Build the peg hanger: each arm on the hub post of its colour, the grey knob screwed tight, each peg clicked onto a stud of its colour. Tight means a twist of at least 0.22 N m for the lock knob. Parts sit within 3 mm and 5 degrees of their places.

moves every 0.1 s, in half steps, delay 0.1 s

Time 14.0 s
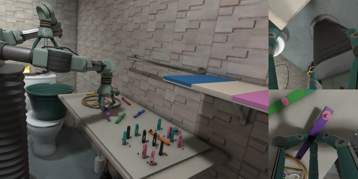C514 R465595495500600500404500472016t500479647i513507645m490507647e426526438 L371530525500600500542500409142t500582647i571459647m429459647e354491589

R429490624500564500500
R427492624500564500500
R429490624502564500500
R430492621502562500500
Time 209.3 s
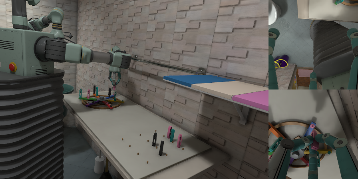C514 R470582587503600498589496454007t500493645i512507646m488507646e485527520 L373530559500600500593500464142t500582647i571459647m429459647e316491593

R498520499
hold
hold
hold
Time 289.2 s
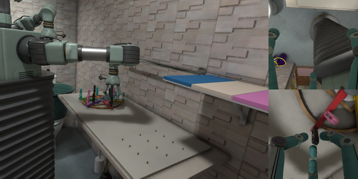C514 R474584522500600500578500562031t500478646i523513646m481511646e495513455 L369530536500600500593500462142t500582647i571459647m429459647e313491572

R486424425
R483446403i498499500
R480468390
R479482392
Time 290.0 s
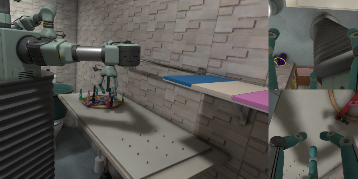C514 R470571497500600501578499562031t500476646i521512647m480511646e495513432 L369530536500600500593500462142t500582647i571459647m429459647e313491572

hold
hold
hold
hold
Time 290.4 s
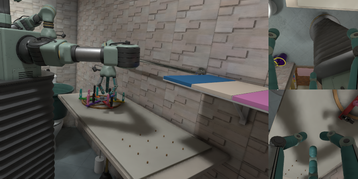C514 R469571495500600500578500562031t500476646i521512647m480511646e495514430 L369530537500600500593500462142t500582647i571459647m429459647e313491572

hold
hold
hold
hold
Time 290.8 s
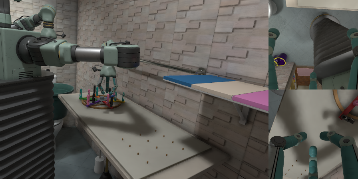C514 R469571495500600500578500562031t500476646i521512647m480511646e495514430 L369530537500600500593500462142t500582647i571459647m429459647e313491572

hold
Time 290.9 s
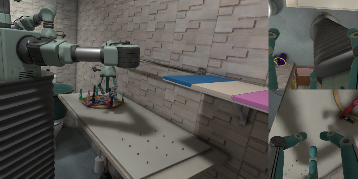C514 R469571495500600500578500562031t500476646i521512647m480511646e495514430 L369530537500600500593500462142t500582647i571459647m429459647e313491572

hold
hold
hold
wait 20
R498496499
done
